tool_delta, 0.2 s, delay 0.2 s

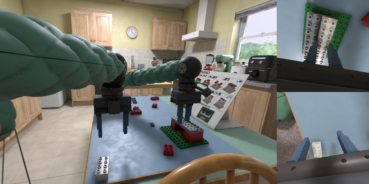R -76 227 400, 0 100 0, 95 0 31, 70. L 193 228 513, 1 100 0, -95 1 -32, 25. Camera 309, 1 22 97, 100 -3 0

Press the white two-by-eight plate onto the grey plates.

R499502502500500500500 L500500507499499500475
